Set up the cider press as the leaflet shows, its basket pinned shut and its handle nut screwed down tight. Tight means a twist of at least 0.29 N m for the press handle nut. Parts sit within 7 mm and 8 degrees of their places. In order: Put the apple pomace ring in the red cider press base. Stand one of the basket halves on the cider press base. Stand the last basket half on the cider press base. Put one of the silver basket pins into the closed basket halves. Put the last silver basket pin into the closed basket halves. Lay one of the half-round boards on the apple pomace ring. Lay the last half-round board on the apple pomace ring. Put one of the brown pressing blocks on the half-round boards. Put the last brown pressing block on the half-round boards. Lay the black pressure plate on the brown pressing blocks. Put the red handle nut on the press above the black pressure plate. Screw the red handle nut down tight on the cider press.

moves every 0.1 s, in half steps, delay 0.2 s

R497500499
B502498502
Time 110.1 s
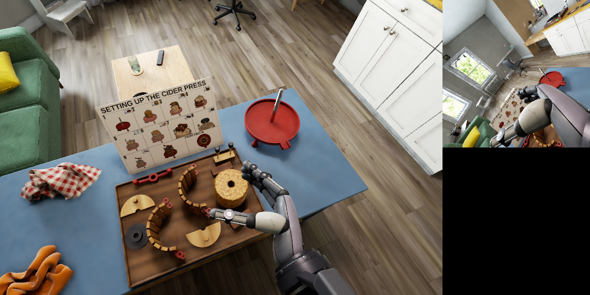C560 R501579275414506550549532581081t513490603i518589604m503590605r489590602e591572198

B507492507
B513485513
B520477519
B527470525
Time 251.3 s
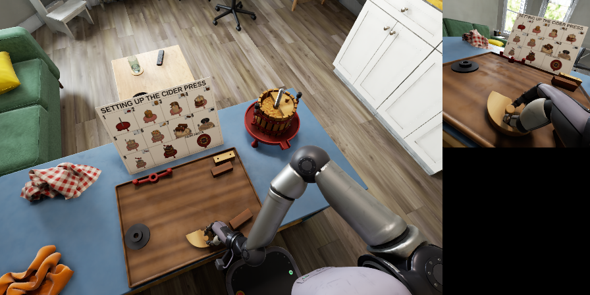C560 R484706274446582481466500594006t513525604i513551605m506537553r492535547e550622305

R501458497
R499450498
R500452500
R500460500
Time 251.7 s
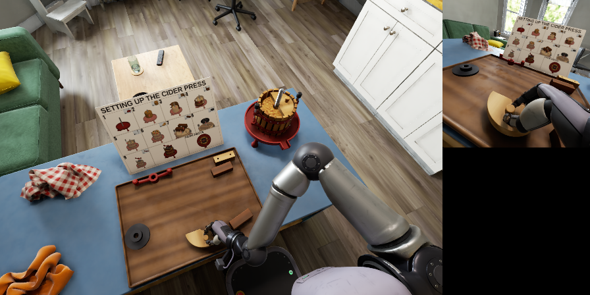C560 R484699274446582481467500594006t513526604i513551606m506538552r492536547e551618306

R500474500
hold
hold
hold
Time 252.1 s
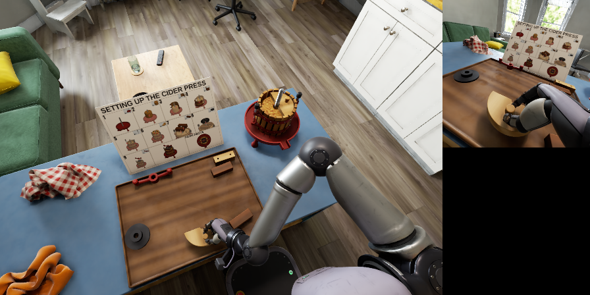C560 R485695274446582481466500594006t513526604i513551606m506538552r492536547e553614306

hold
R509490516500508500500
R521478536500516500500
R537462564501528502500
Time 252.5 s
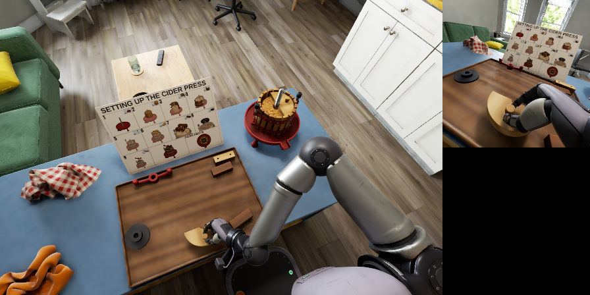C560 R485694276446582482469500595006t513526604i513551606m506538552r492536547e553614306

R548452583503536501500
R554446598503542501500
R556442604502544499500
R557442606502544499500
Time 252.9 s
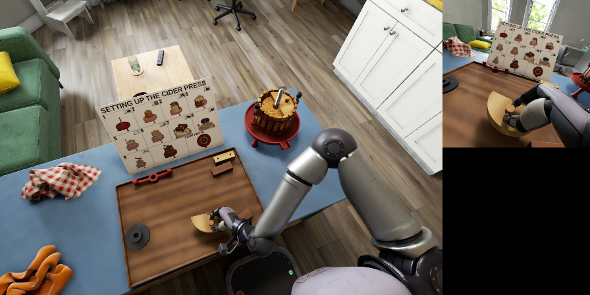C560 R492687288443582493486499599006t514526604i513551606m506538552r492536547e562607310

R558440608502544499500e577460513
R558440605502546499500e576466511
R558440608502546499500e573468506
R557440606503546501500
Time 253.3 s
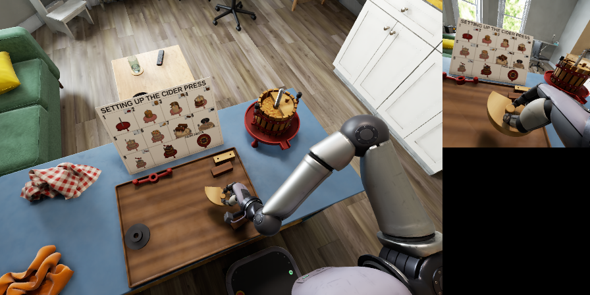C560 R502677307443582508512498599006t514526604i513551606m506538552r492536547e575600312

R557440606503546501500
R557440606502546499500
R557440606502546499500
R555440607502546499500t500511497i502488496r500501500
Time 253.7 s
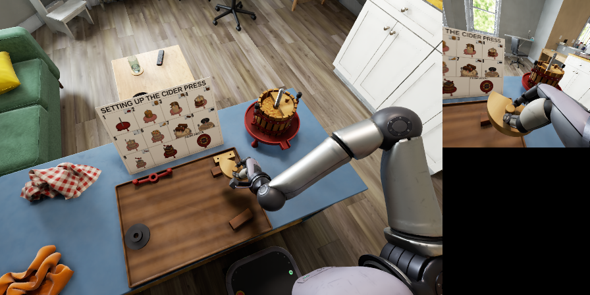C560 R513666329449582526542498591006t514526604i513551606m506538552r492536547e587595312

R555440607502546499500
R555438607502546499500
R555438607502546499500
R554438605502546499500
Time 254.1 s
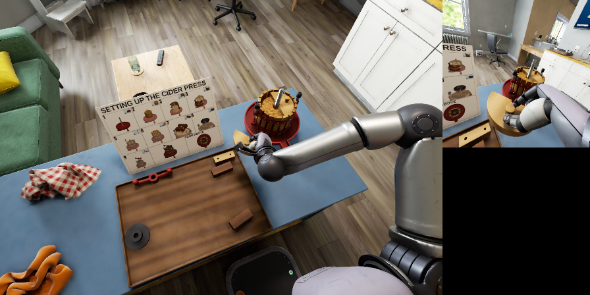C560 R521657346457582538562497578006t513526604i513551606m506538552r492536547e593592311

R554440605502544499500
R554440605503544498500
R555440607503544498500
R553440603503544498500
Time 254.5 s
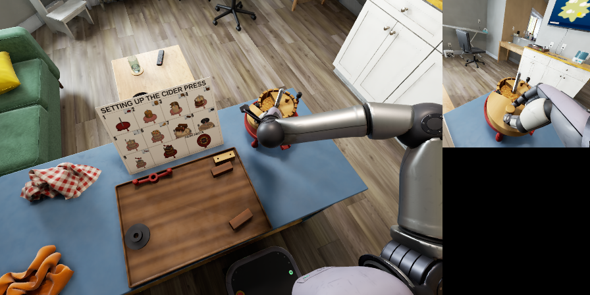C560 R531647365469582548581496559006t513526604i513551606m506538552r492536547e594591310

R549444596502542499500
R538454577502534499500
R528466556502526499500
R515478530
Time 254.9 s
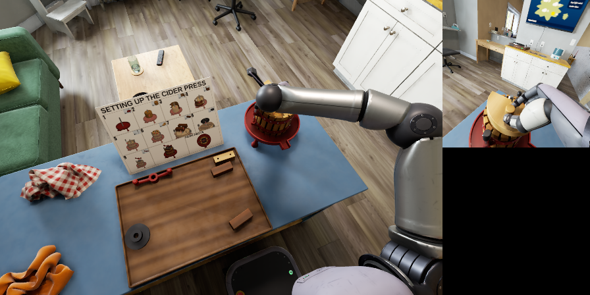C560 R540638383482582555593495537006t513526604i513551606m506538552r492536547e589592311

hold
hold
hold
R499498498
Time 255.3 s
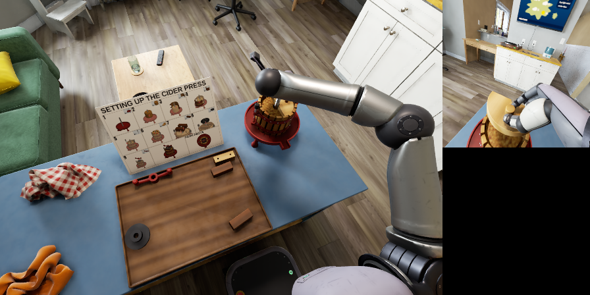C560 R542636387486582556595495532006t513526604i513551606m506538552r492536547e587593311

hold
R499508498
R497526499500502500500
R494546501499504498500
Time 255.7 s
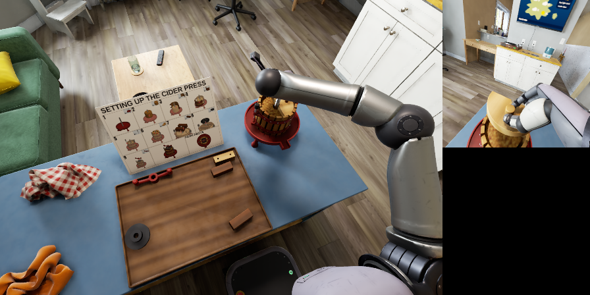C560 R542636387486581556595495532006t513526604i513551606m506538552r492536547e587593311

R492564502499504498500
R493570504499504498500
R497568502
R503558501500502500500e496534514
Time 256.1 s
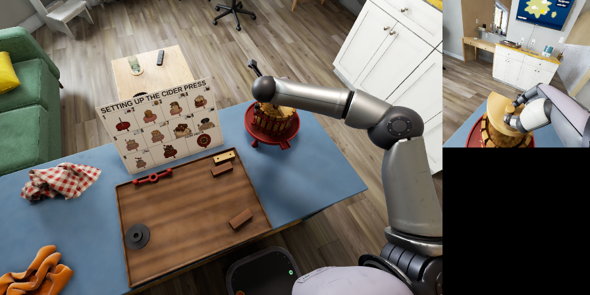C560 R542646388488582556595494530006t513526604i513551606m506538552r492536547e584597313

R504548500
R506534499
R503518498
hold
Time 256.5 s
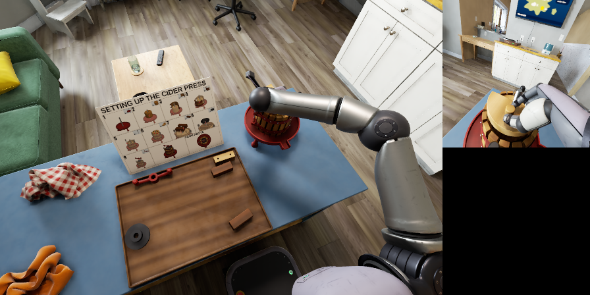C560 R542656389488582556596494529006t513526604i513551606m506538552r492536547e584602315

hold
Rt502511497
hold
hold
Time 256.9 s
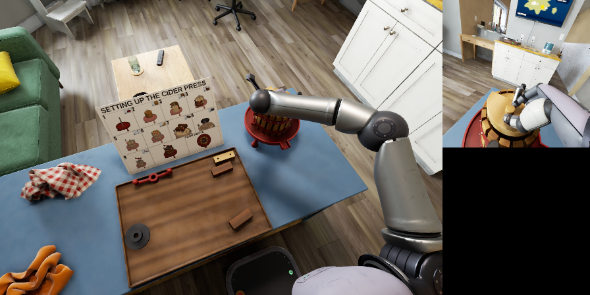C560 R542656388488582556596494529006t513526604i513551606m506538552r492536547e584603315

hold
hold
R498496497
hold
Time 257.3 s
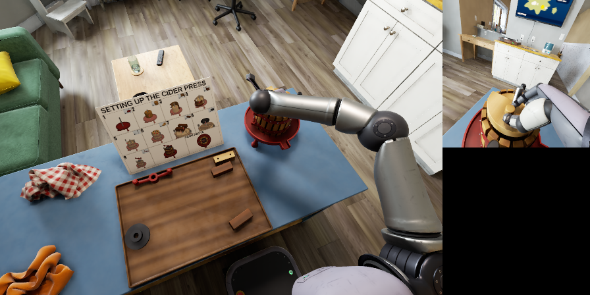C560 R542656388488582556596494529006t514526604i513551606m506538552r492536547e584603315

hold
R500508496499498498500
R501522495499494498500
R502534496
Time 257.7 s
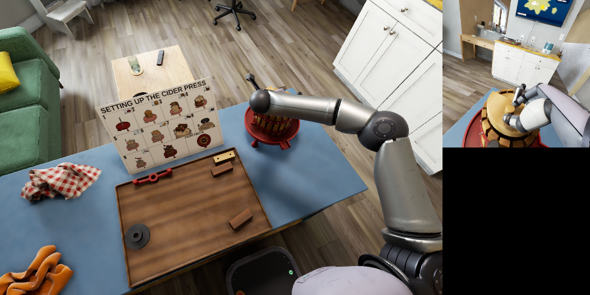C560 R542656388488582556596494529006t514526604i513551606m506538552r492536547e584603315

R501538497
R500534496
R498526497
R498514497
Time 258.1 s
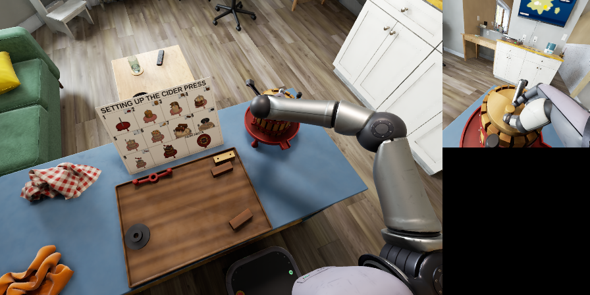C560 R543663388487582555595494531006t514526604i513551606m506538552r492536547e584605316

hold
hold
hold
Rt500508498i501491497
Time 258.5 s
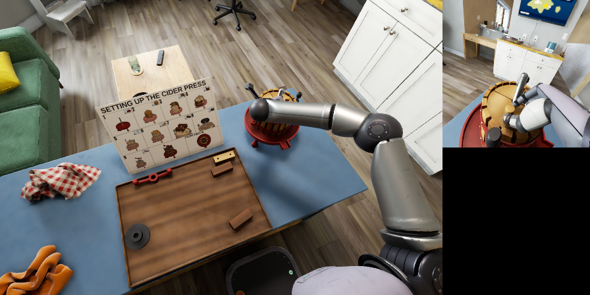C560 R543665388487582555595494531006t514526604i513551606m506538552r492536547e584606316

Rt500503499i500497499
Rt500499500i500501500
Rt500498500i500502500
Rt500497500i500503500
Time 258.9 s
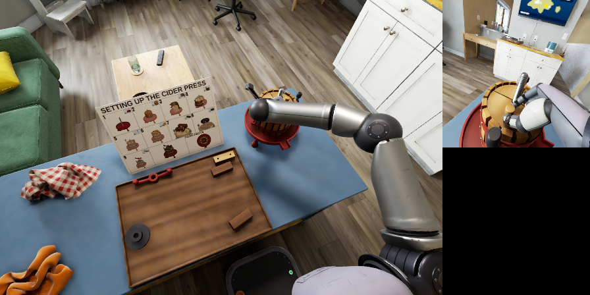C560 R543665388487582555595494531009t514524604i513553606m506538552r492536547e584606316

Rt500497500i500503500
Ri500504500m500500501r500499501
Rt500499500m500499505r500499504
Rm500498506r500499504
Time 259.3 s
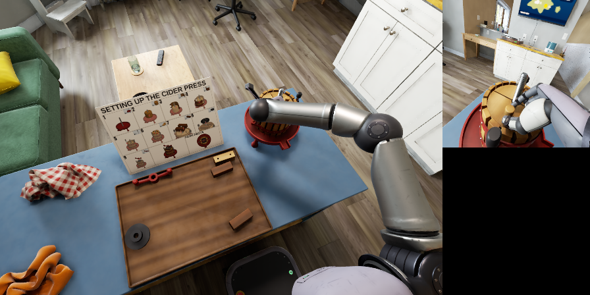C560 R543665388487582555595494531013t513521604i513556606m506538553r492536547e584606316

Rm499499506r500499505
Rt499500500m499500505r500499504
Rr500499504
Ri500499500
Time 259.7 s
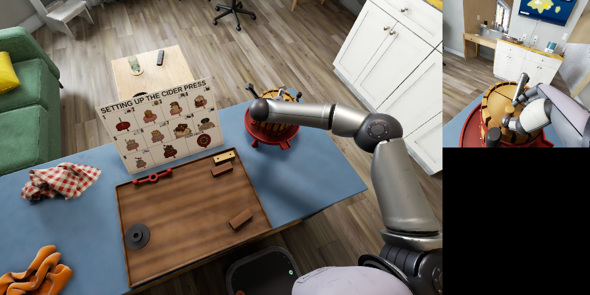C560 R543665388487582555595494531013t513521604i513558606m505537560r492535553e584606316

Rm500500502
Rr500500501
R499490498
R499474498
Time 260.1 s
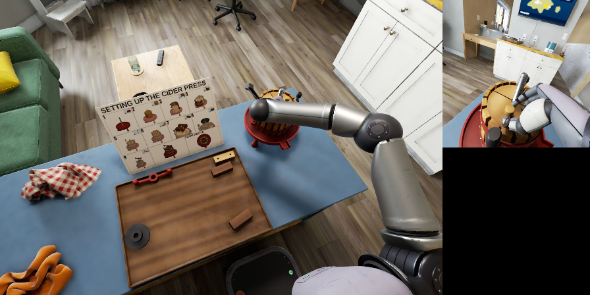C560 R543665388487582555595494531013t513521604i513557606m505537562r492534555e584606316

R501452497
R501432497
R498428497
R498436497
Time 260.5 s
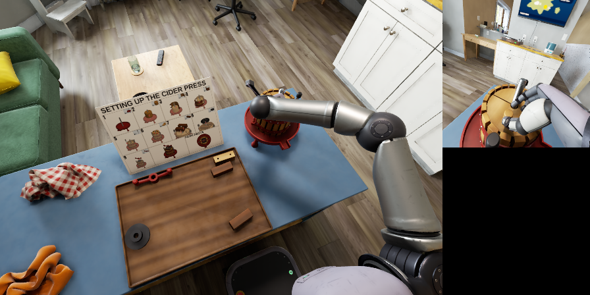C560 R543657388487582555595494531013t513521604i513557606m505537562r492534555e585603315

R499456498
hold
hold
R499496498
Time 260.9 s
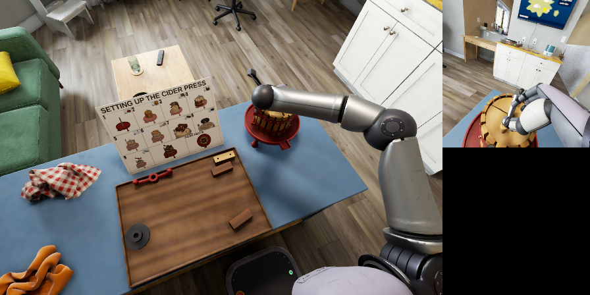C560 R543650388487582555595494531013t513521604i513557606m505537562r492534555e585600314

hold
hold
R489504481502492499500t500492500i500508500
R478512462500484500500t500487500i500514500
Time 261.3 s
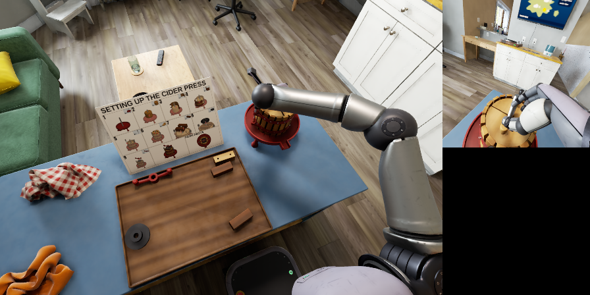C560 R543650388487582555595494531013t513521604i513557606m505537562r492534555e585599314

R464522438500472500500
R452528421500464500500
R446534411500458500500
R444534408498456501500
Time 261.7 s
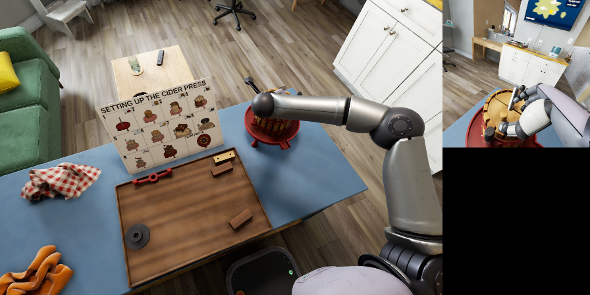C560 R536654378478582553588493547032t512509604i513571606m505537563r492534555e588597313

R443536406498456501500
R440536405499456503500
R440536405499456503500
R441536407497456502500e499506503
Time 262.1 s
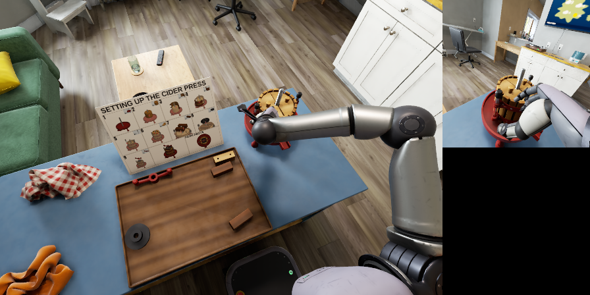C560 R527660364466582546575494566033t512508604i513571606m505537563r492534555e591595312

R441536407497454502500
R442536409498456501500
R442536409498456501500
R445534414498458501500
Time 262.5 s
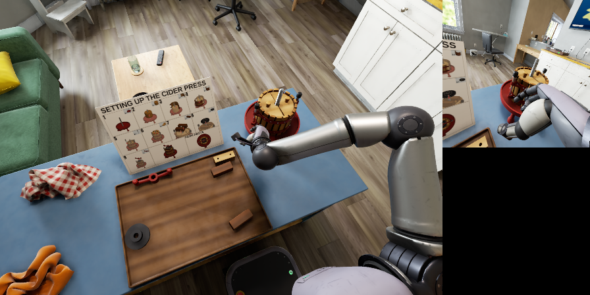C560 R517666348455582535555496583033t512508604i513571606m505537563r492534555e589596313

R454528429498466501500
R467520447498474501500
R481512467
hold
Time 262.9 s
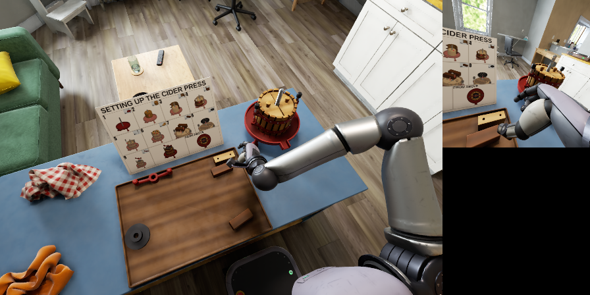C560 R509671335448582524536496593033t512508604i513571606m505537563r492534555e585598313

R496502493500498500500
hold
hold
R500498500
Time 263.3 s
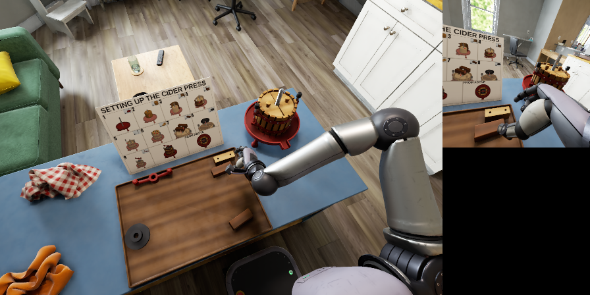C560 R508672333447582522534497594033t512508604i513571606m505537563r492534555e584598313

hold
hold
R500500500
hold
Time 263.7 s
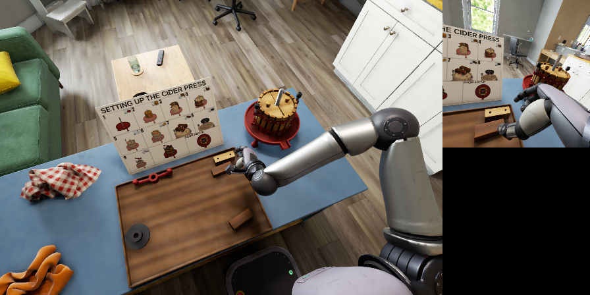C560 R508672333447582522534497594033t512508604i513571606m505537563r492534555e585598313

R500500500
hold
hold
B500496500
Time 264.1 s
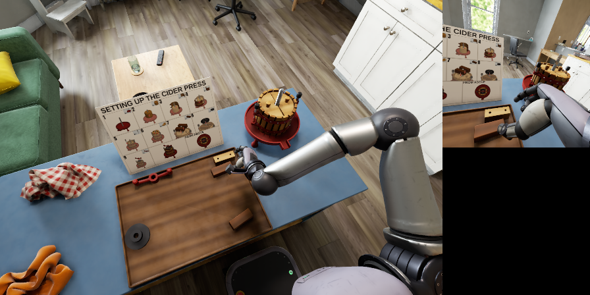C560 R508672333447582522534497594033t512508604i513571606m505537563r492534555e585598313

B500486500
B500472500
B500459500
B500449500
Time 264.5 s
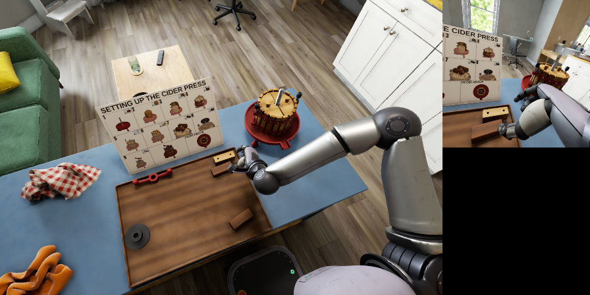C560 R512672335448582522534496594033t512508604i513571606m505537563r492534555e590598315

B500442500
B500440500
B500441500
B500447500
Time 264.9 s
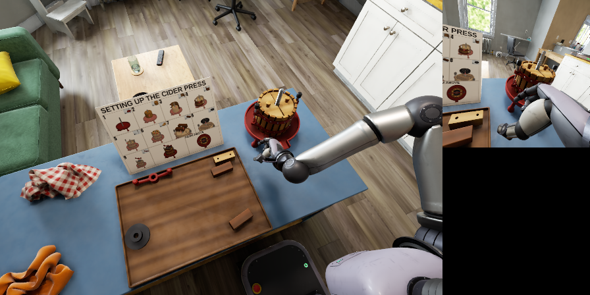C560 R536672344447582522534497594033t512508604i513571606m505537563r492534555e612598324

B500456500
B500468500
B500481500
hold
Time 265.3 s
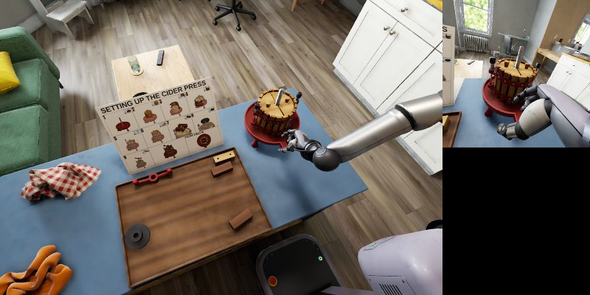C560 R555672351447582522534497594033t512508604i513571606m505537563r492534555e631598331

hold
hold
hold
hold
